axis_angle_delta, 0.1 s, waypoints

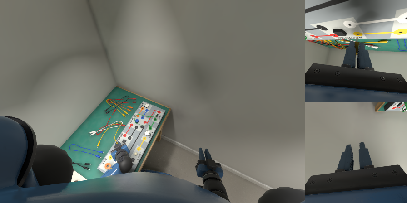R 284 -216 255, 87 0 -49, 0 100 0, 18. L 291 271 78, 54 50 -68, -67 74 0, 10. Base. Camera 101 11 900, 57 9 -82, 16 -99 0

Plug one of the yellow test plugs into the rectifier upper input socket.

right position: 0.0 0.0 0.0
left position: 0.0 0.0 0.0; rotation: -0.70 0.54 0.47 0.1; gripper: 0.0
base: 0.0 0.0 0.0
